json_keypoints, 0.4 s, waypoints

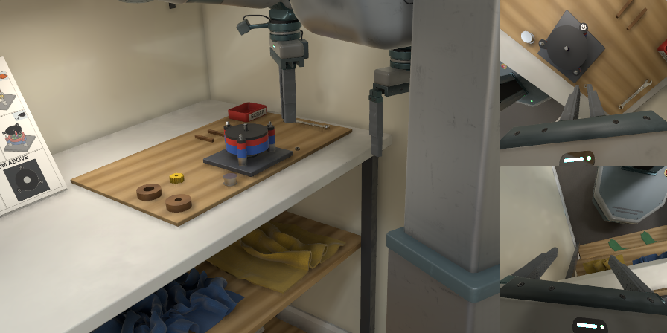R 415 -317 31, 0 0 -100, 0 100 0, 128. L 564 -126 94, 0 0 -100, 95 -32 0, 18. Base. Camera -481 466 486, 83 -39 -39, -45 -89 -7
{"right": {"points": [415.1, -317.0, 151.3, 414.8, -390.8, 31.2, 414.9, -242.8, 31.5]}, "left": {"points": [563.8, -125.6, 214.4, 582.2, -132.0, 94.4, 545.9, -119.7, 94.3]}, "base": [0.0, 0.0, 0.000]}

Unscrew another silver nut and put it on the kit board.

{"right": {"points": [414.9, -316.9, 151.4, 414.6, -390.8, 31.3, 414.7, -242.8, 31.4]}, "left": {"points": [564.8, -103.2, 233.8, 570.3, -121.4, 113.7, 560.5, -84.3, 113.8]}, "base": [0.0, -0.1, 0.000]}
